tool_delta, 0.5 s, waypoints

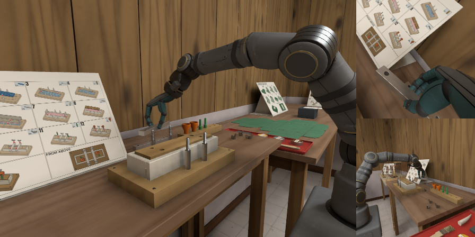R -76 144 659, -5 99 -10, -91 -1 42, 15, tips 13 25 104, 19 53 105, 5 53 105. Base. Camera 238, 0 18 98, 100 1 0

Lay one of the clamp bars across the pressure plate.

R565446430509498429485t502517493i499491497m500491496 B500500500
